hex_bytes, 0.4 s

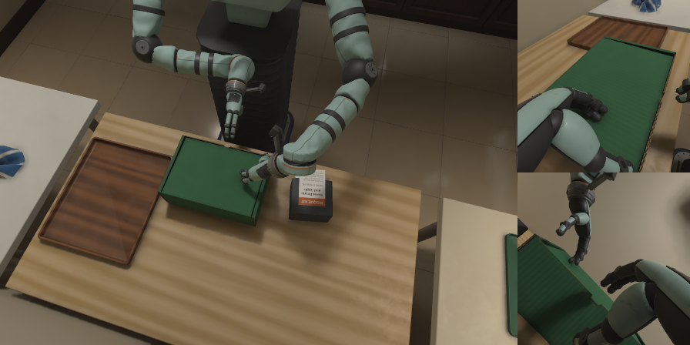R -93 799 480, -12 75 -66, -13 -67 -73, 66, tips 13 0 105, 18 79 105, 3 79 105. L -27 780 358, -15 78 60, 77 -29 56, 65, tips 12 0 104, 20 -79 105, 6 -77 105. Base. Camera 903, -2 92 39, 100 2 0

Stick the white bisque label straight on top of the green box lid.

71B80378E8078047FE2D38008008008008008008008008008168E675CA266D372D91D80272B8018008E08008028E77FF800800800
